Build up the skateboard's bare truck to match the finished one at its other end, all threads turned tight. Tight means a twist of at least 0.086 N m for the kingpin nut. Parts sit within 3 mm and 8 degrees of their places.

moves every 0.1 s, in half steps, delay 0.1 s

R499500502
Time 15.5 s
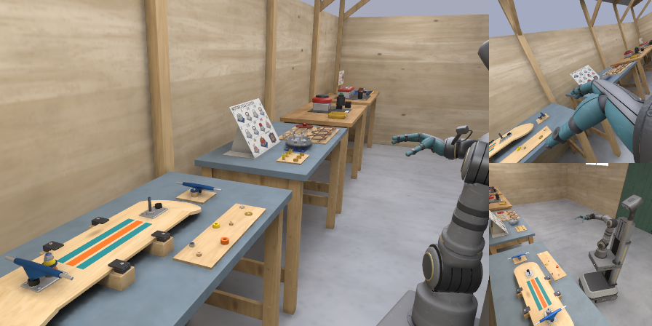C517 R616569525403526501496480598080t513490603i518589604m503590605e621556434

R499496502
R499490502e500490500
R499478502e500478500
R500464503e500462500
R500452503e500452500
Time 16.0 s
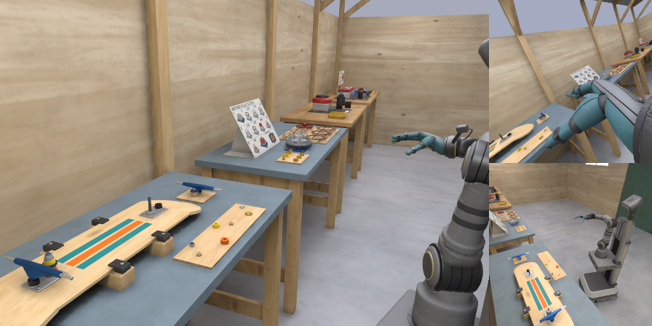C517 R616568525403526501496480598080t513490603i518589604m503590605e621555434

R500440503e500446500
R499432502e498444499
R499436502e498444499
R499440502e500444500
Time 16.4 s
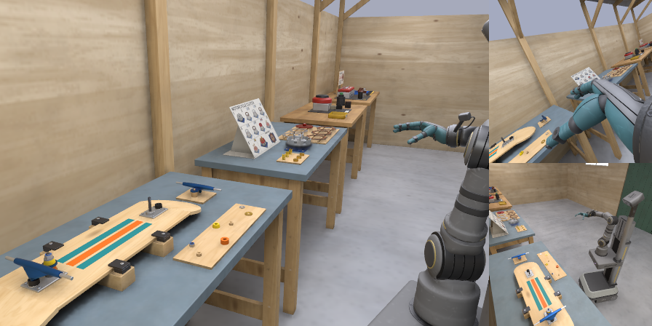C517 R616559525403526501496480598080t513490603i518589604m503590605e621547434

R499444502e500444500
R499444502e500444500
R499446502e500444500
R499446502e500444500
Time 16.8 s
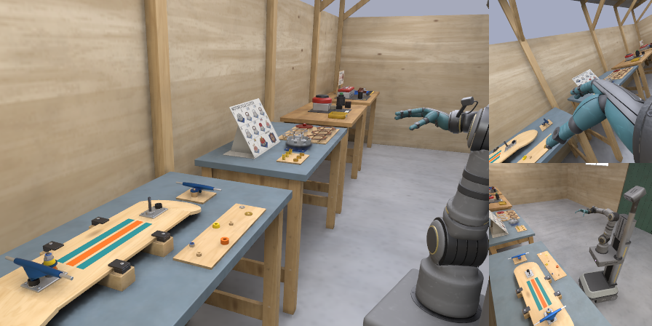C517 R616549525403526501496480598080t513490603i518589604m503590605e621538434

R499444502e500444500
R499444502e500444500
R499444502e500444500
R499444502e500444500
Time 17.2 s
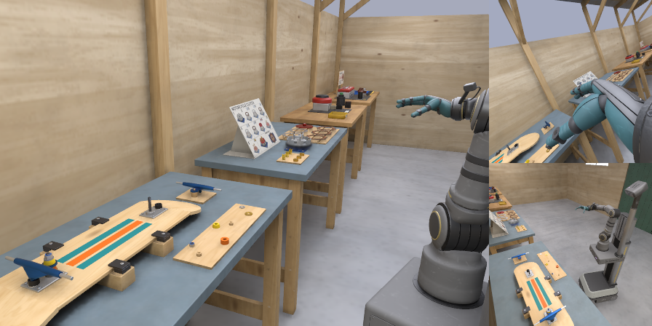C517 R616540525403526501496480598080t513490603i518589604m503590605e621529434

R499444502e500444500
R499446502e500444500
R499444502e500444500
R500444503e500444500
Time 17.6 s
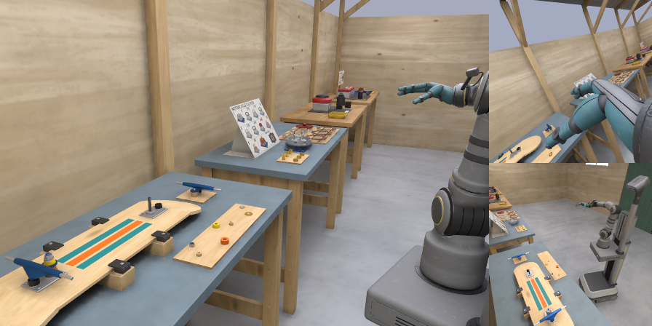C517 R616531525403526501496480598080t513490603i518589604m503590605e621520434

R500444503e500444500
R499444502e500444500
R499446502e500444500
R499452502e500444500
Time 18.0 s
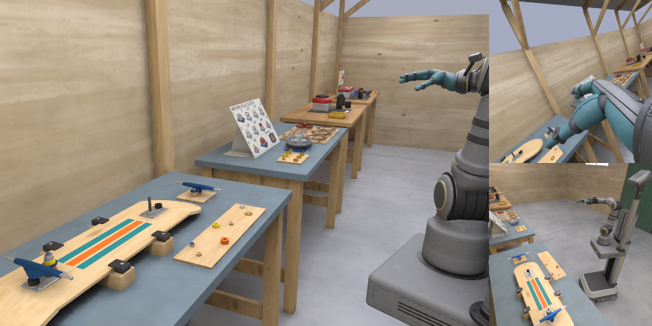C517 R616522525403526501496480598080t513490603i518589604m503590605e621511434

R497464503e502450501
R497478503e502466501
hold
hold
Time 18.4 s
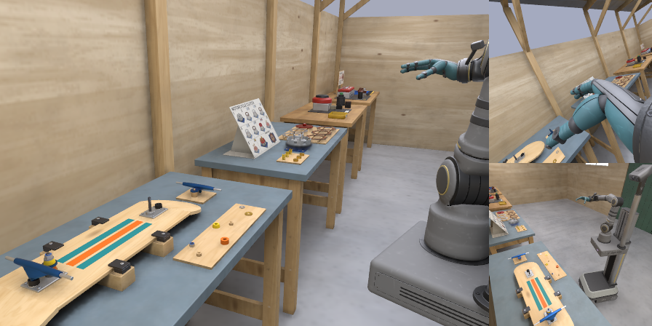C517 R616516525403526501496480598080t513490603i518589604m503590605e621503434

hold
hold
B506500504
B517499512
B531498522
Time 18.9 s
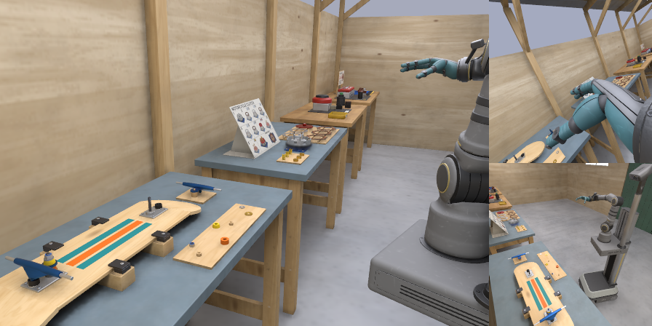C517 R615515525403526501496480598080t513490603i518589604m503590605e621502435

B542497530
R497500506 B552498537
B560498542
B566498546
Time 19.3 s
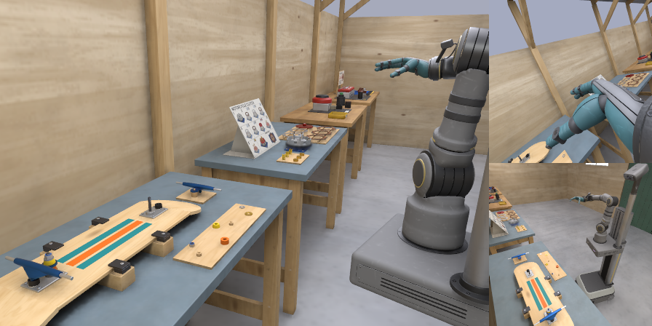C517 R597515536404526493488480597080t513490603i518589604m503590605e610502445

B568497548
B569498549
B567498548
B562498544
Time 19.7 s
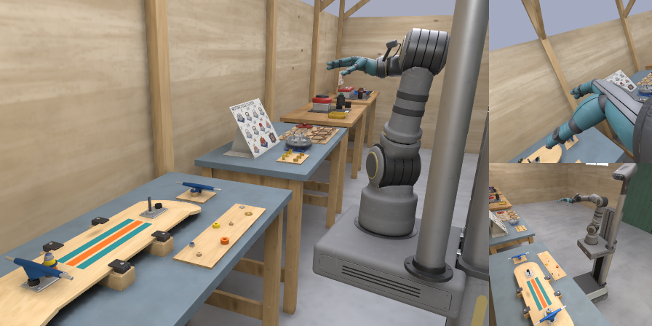C517 R565515550405526481475480595080t513490603i518589604m503590605e589502462

B554498539
B545498533
B535498525
B523498516
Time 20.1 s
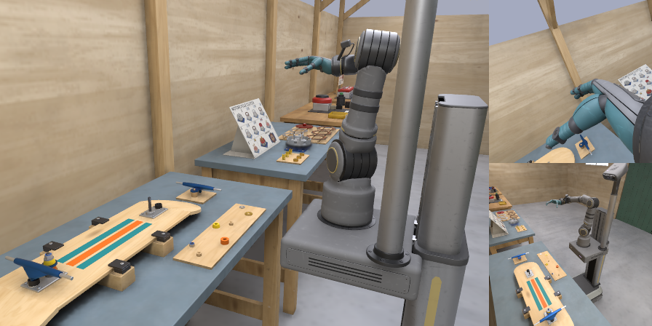C517 R535515558408526470465480591080t513490603i518589604m503590605e570502473

hold
hold
hold
hold
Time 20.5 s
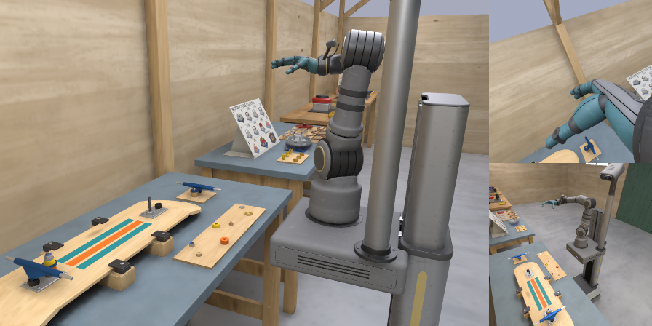C517 R528515559409526467462480590080t513490603i518589604m503590605e565502476

hold
hold
Ri499500500m500494500
Ri497500500m500472495
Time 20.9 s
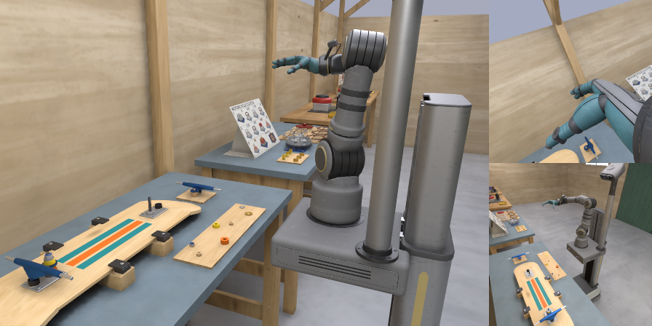C517 R528515559409526467462480590080t513490603i518589604m503590605e565502476

Ri496500500m501453477
Ri496500500m502456463
Rm503475466
hold
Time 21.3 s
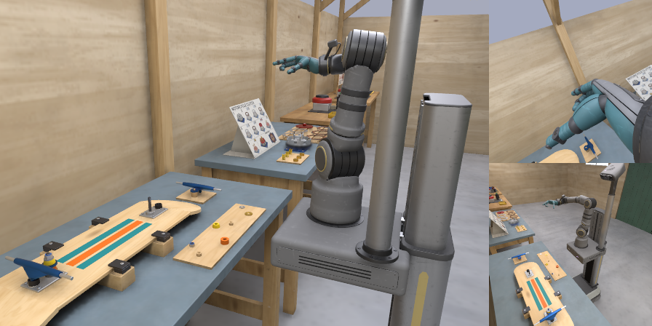C517 R528515559409526467462480590064t513490603i514589604m504545585e565502476

Rm500498493
Rm500499495
R498502501t500502501i500497501
R496512502501498497500t500508501i500492499
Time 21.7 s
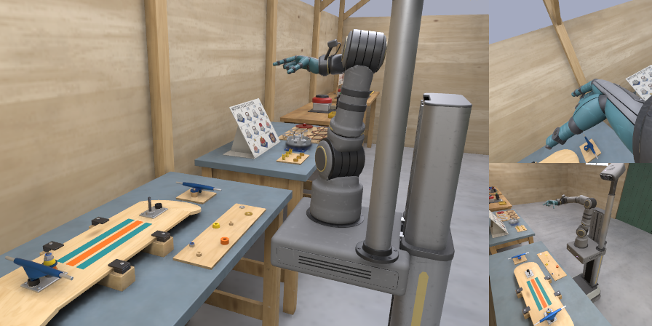C517 R528515559409526467462480590060t513489603i513588604m505537565e565502476

R492530502502496492500t500510498i500488493
R484560504505490484500t500512494i500488489
R478588505510484476500i500490488
R472614507513480470500i500490492
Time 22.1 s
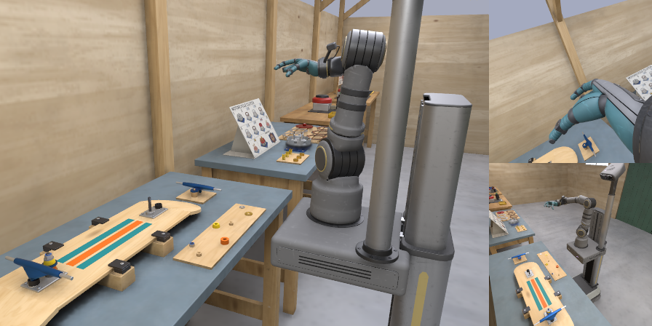C517 R528519559411529466460481589044t512499602i513574599m505536563e565502477

R469628506514478467500t497498492i500497496
R468636504515478464500i500498499
R468638504516476464500t499499488i501498500
R468638504519476464500t499506492i500497500
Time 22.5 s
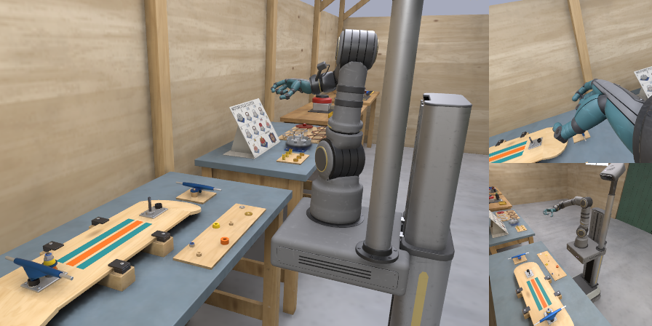C517 R523539560421546459447482583032t514507599i513567591m505536563e563501485

R466638505520476466500t499500500
R465638503521478468500t500503500i501496499m500500498
R467638502521478468500t500502498i500499500m499500500
R467638502522478470500t500502496
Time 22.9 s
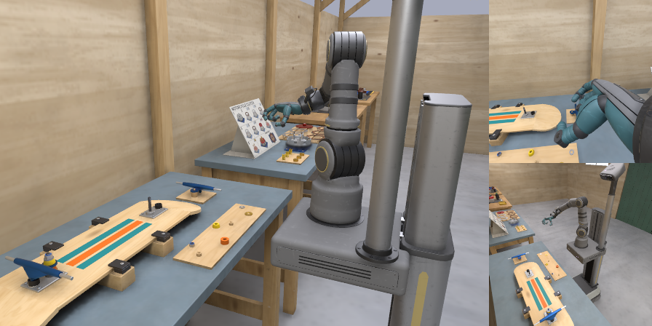C517 R519562560438564456433485573028t513509594i513563591m505536562e559502495

R467638502524478469500t500501497m500500501
R467638502525478470500t501503499i500501500
R466640500525478470500t500503499i500498499m501500499
R468640500525478470500t500502500i500501500m500501500
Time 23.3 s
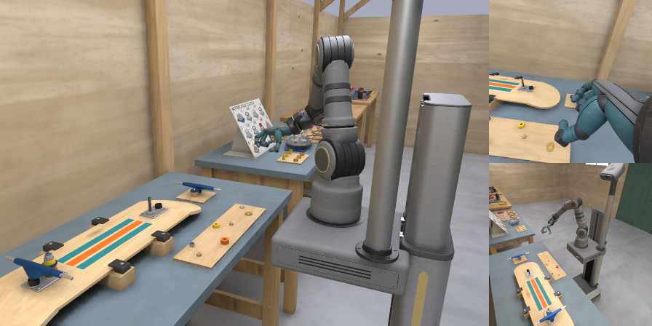C517 R514585561455579458422489562025t513512591i513563592m505536562e554505505

R466640500526478472500i500499500
R464636501526478472500t500501500i500501500m500500501
R460632502525480475500i500501500
R453622501521482477500
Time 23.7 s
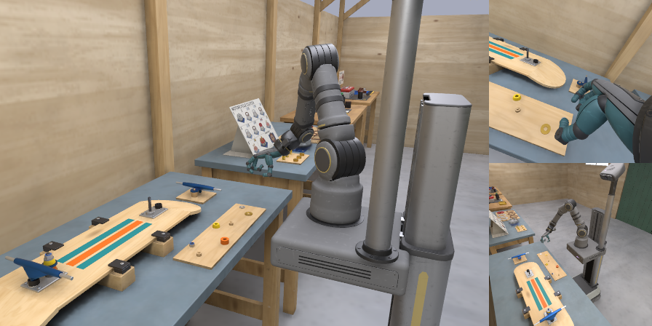C517 R509608561473590465414494551023t513514591i514563591m505537562e547510515

R448608501519484480500
R451584502515488485500
R460558502511492491500
R476532502
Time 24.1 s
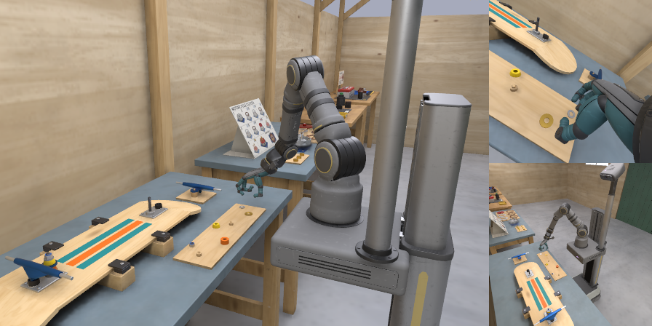C517 R502627561487596473409500541022t513515590i514564591m505537563e539518523

hold
R496504502502500499500
hold
hold
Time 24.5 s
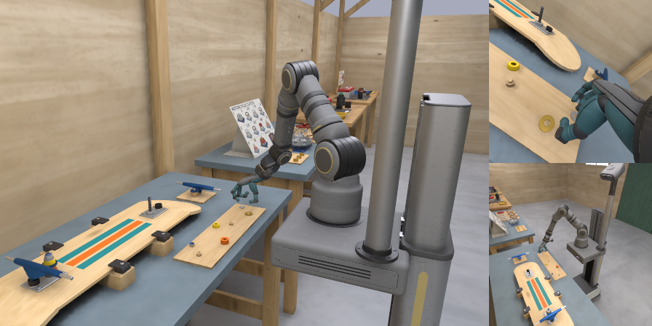C517 R499631562490597476408500540022t513515590i514564591m505537563e537520525

R500498500
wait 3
R505494488
R510488476
R516488466
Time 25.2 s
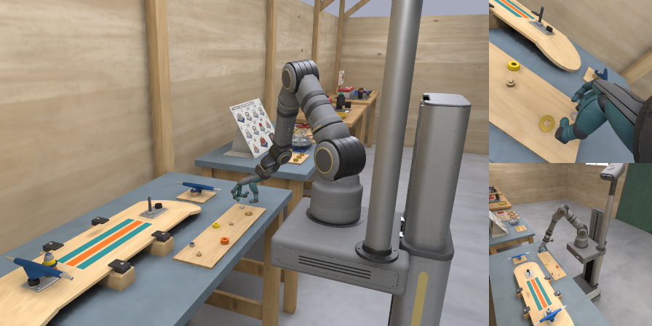C517 R500631561490597476408500540022t513515590i514564591m505537563e537520525

R517492465
R515498473
hold
hold
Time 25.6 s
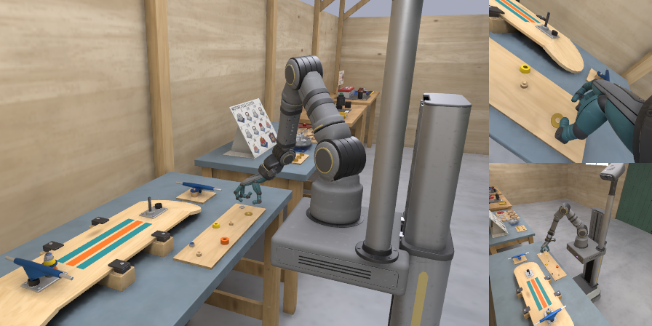C517 R502630556490597476408500540022t513515590i514564591m505537563e539517522

hold
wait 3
R498508501
R498518501
R500532500
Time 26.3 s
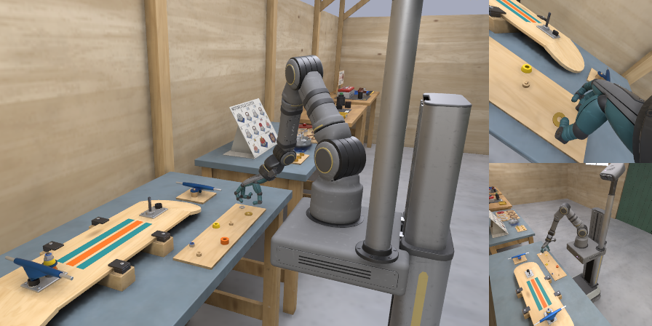C517 R502630556490597476408500540022t513515590i514564591m505537563e539517522

R500542500
R500544500
R500540500
R500532500
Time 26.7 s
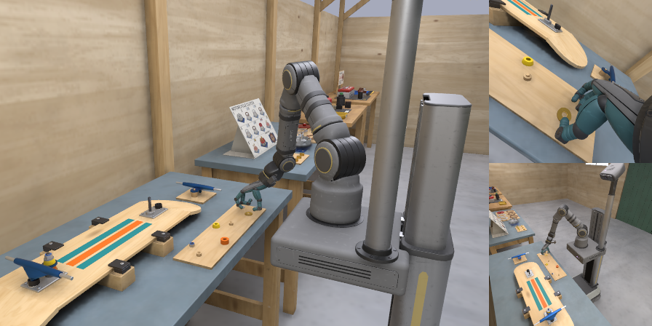C517 R502637556490597476408500540022t513515590i514564591m505537563e538521526

R498524501
R498514501
hold
Rt500500501
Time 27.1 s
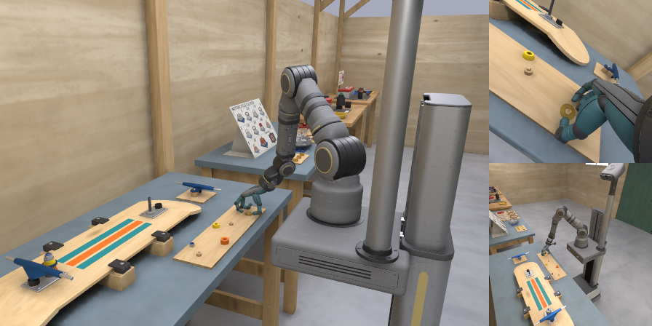C517 R502640556490597476408500540022t513515590i514564591m505537563e537523528

hold
Ri499500501
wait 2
R500504500t500504501i500496501
R500502500
Ri500496501
Rt500504500i500495500
Ri501495500
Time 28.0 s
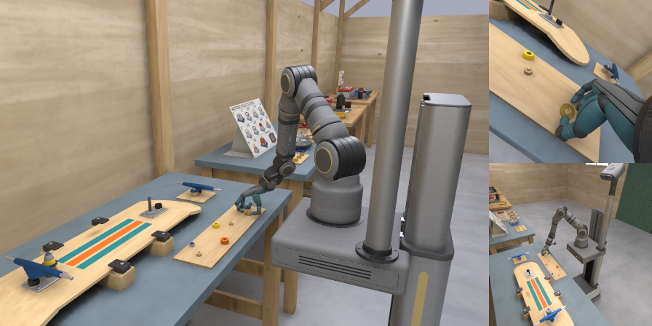C517 R502639556490597476408500540018t514518590i514560591m505537563e537523528

Ri501495500
Rt500503500i500495500
Rt500501500i500499500
Ri500498499m500500499
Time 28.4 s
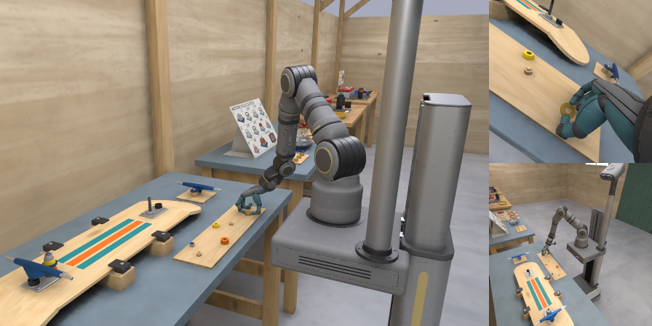C517 R502640556490597476408500540014t514520590i515555591m505537563e537523528

Rt500503499i501497498m500500497
R499498498
R497488499t500503499i501495499m500500497
R493464499500502500500m500500497
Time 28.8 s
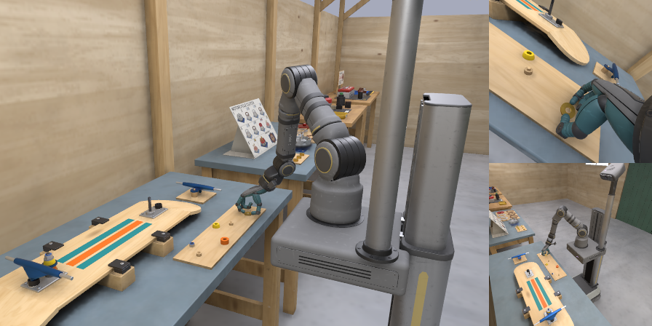C517 R502640556490597476408500540013t515521590i515556591m505537561e537523528

R485434497500506500500t499501499i500496499
R467410491500514500500m500500497
R442398482500520500500
R413406470500526500500m500500499
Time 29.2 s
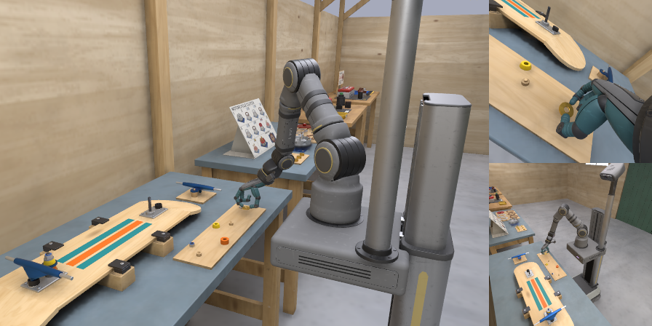C517 R500631555489597477410500543012t514521590i514556592m505537557e538517522

R387424464500528500500t500501500i500498500
R371444457500532500500t501501501i500499501m500500506
R361456456500532500500t501504501i500496501
R360464454500534500500t501504501
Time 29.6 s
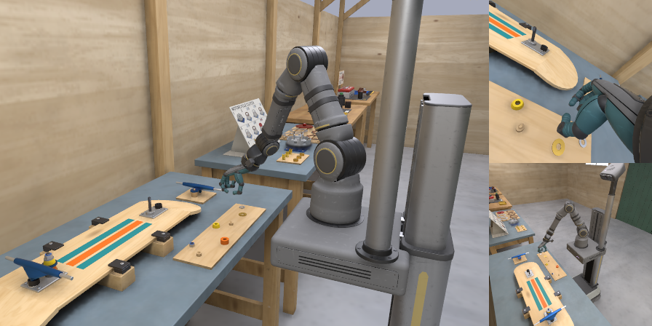C517 R484618550486597479417500556009t514522590i515552591m505536557e539510510

R360466454501534502500t500505500i500495500
R373470456501530502500t500504500i501495500
R413480470500520500500t500503500i501495500
Rt500503500i501495500
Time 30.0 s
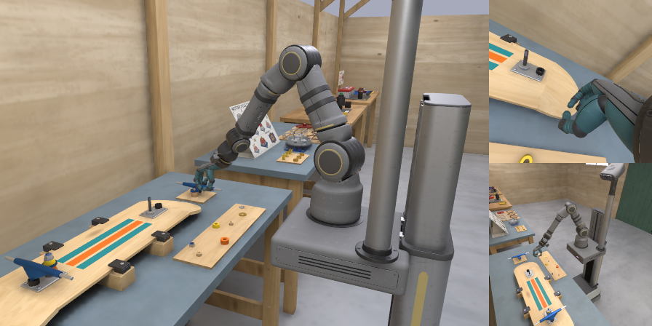C517 R462613543482597482429500570002t515527591i515547592m505537562e533510504

R487496498t500504500
Rt500504500
Rt500505500
R503500501t500500499i499506500
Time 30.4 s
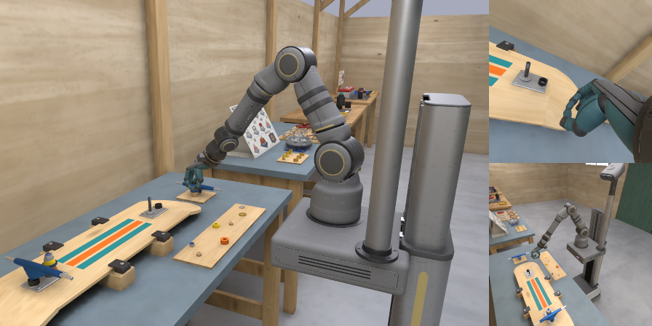C517 R456611541482597483432500573000t515531591i516542592m505537562e531510503

R512500505500496500500t500493500i499511500
R528500510500490500500t499487500i498516499
R556500522500480500500t499486499i498516499
R584502531500472500500t499488500i498511500e565492544
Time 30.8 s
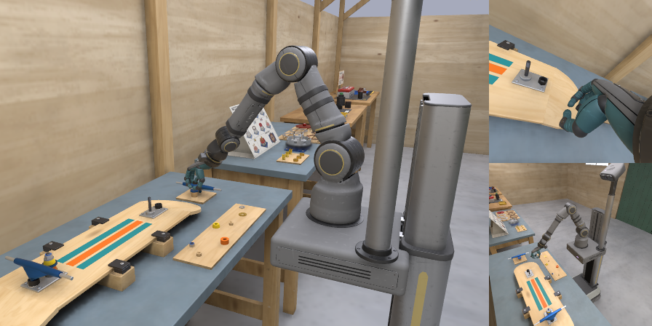C517 R458611541482597482431500572005t515527591i515552592m505537562e532510504

R608514539500464500500t499493500i499506500e564494542
R621526541498460501500
R622544540498460501500t500499500
R619556537498462501500
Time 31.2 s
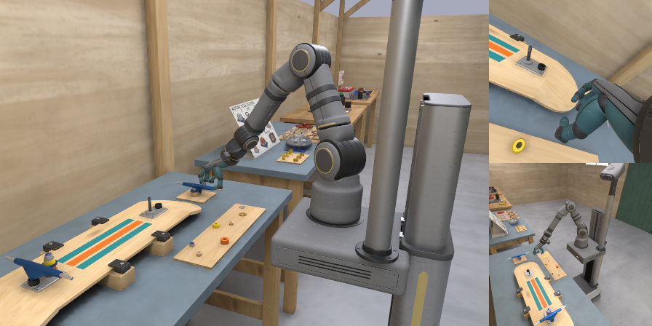C517 R473613547485597480419500559022t513515591i514563591m505537562e542509510

R608568534498470501500
R593572531500478500500
R570564523499486498500
R547548515
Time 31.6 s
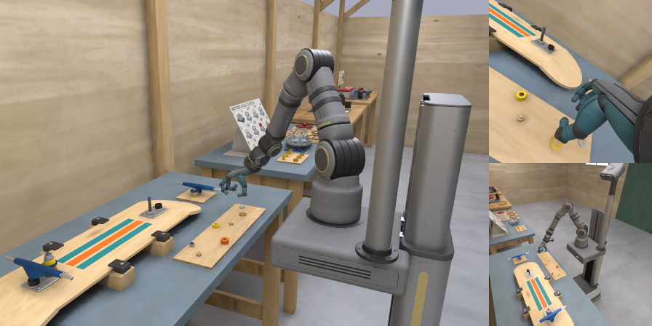C517 R491623553488597477410499543022t513515591i514564591m505537562e545513519

R525528509
hold
R504504503500500500500
hold
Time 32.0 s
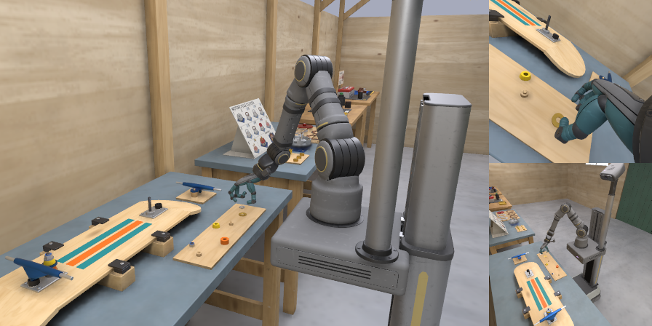C517 R497629554490597476408500540022t513515591i514564591m505537562e546516524

hold
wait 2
R499514498
R499528498
R499546498
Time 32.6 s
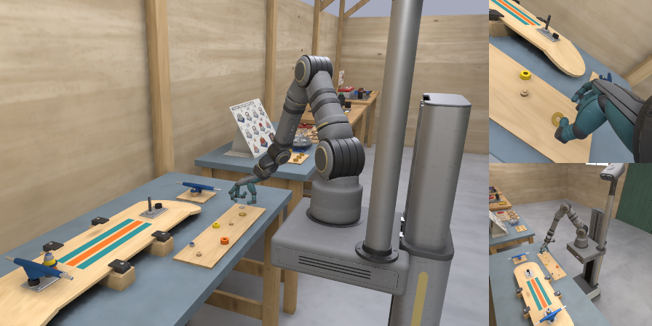C517 R498629554490597476408500540022t513515591i514564591m505537562e546517525

R499554498
R499548498
R500538500
R500522500
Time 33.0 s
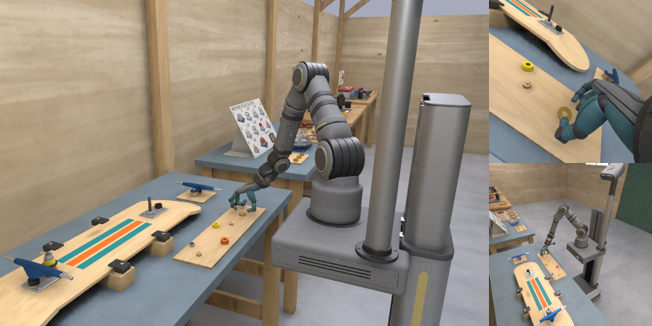C517 R497637554490597476408500540022t513515591i514564591m505537562e545522530

hold
hold
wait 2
Rt500504500i500495500
hold
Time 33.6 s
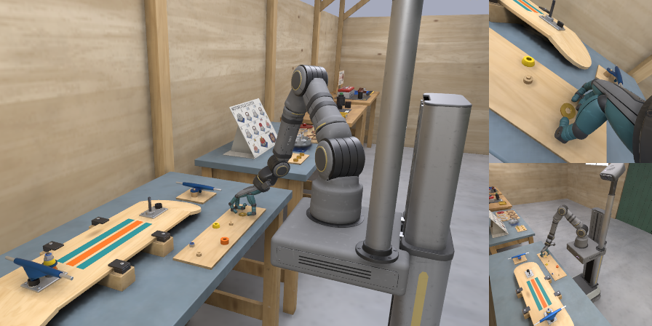C517 R497639554490597476408500540022t514515590i514564591m505537562e545523532

hold
Rt500503501i500496501
Ri500496501
Rt500503500i500496500
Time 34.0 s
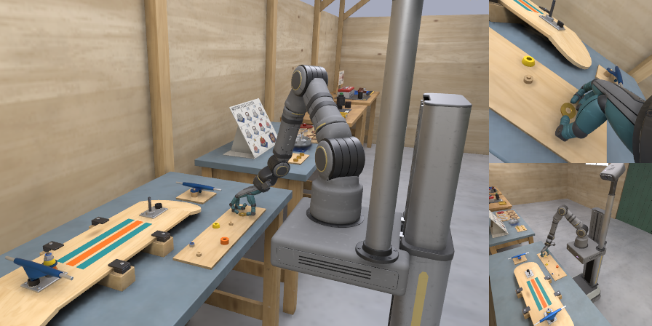C517 R498640554490597476408500540017t514518590i514559591m505537562e545523532

Rt500503500i500495500
Ri500497500
Rt500501500
Rt500503499i501497498m500500497
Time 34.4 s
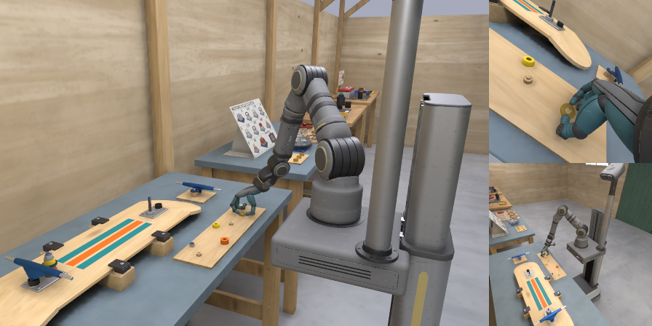C517 R498639554490597476408500540014t514520591i514556592m505537562e545523532

hold
Ri501496498
Rm500500497
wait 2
R498492501m500500497
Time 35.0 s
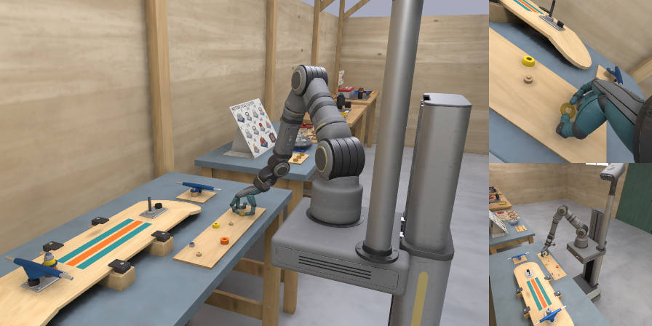C517 R498639554490597476408500540013t515521590i515556591m505537557e545523532

R497480499
R492452498500498500500t499501499i500496499
R480426493500496500500t499500499i500497499
R458404486500492500500m500500501
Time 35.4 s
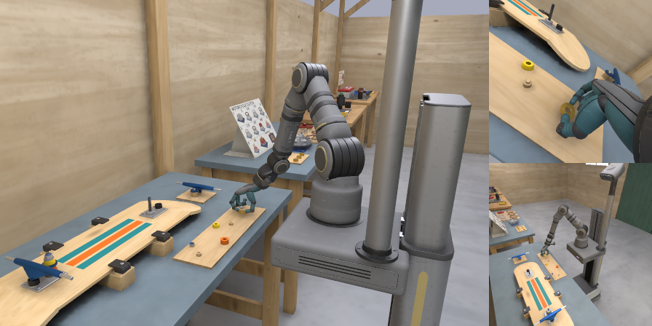C517 R497635554490597476408500540013t514521591i514556592m506537555e545522530

R433400478500488500500
R406412470500486500500m500500502
R386432463500484500500t500502500
R372450459500484500500
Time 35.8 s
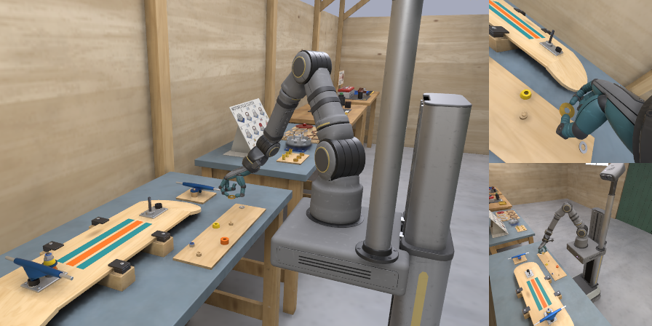C517 R486620550491597476406500534013t514520590i514555591m505537556e544513519

R367460457500484500500
R366464455500484500500
R364466456500484500500
R364468456498484501500
